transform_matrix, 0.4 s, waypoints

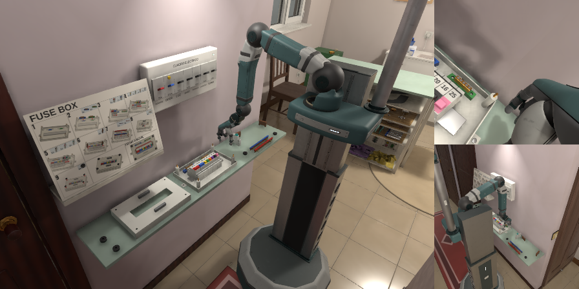R 73 -450 106, 3 12 -99, 0 -99 -12, 40, tips 15 9 124, 15 85 126, 6 43 74. Base. Camera 1067 347 936, -63 -54 -56, -66 75 3
matrix: 1.000 0.003 0.030 0.073 0.000 -0.993 0.121 -0.450 0.031 -0.121 -0.992 0.106; gripper: 0.040; thumb: 0.015 0.009 0.124; index: 0.015 0.085 0.126; middle: 0.006 0.043 0.074
base: 0.000 0.000 0.000

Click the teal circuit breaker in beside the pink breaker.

matrix: 0.979 0.049 -0.199 -0.075 0.057 -0.998 0.036 -0.496 -0.197 -0.047 -0.979 0.118; gripper: 0.037; thumb: 0.015 0.011 0.124; index: 0.015 0.083 0.125; middle: 0.006 0.044 0.074
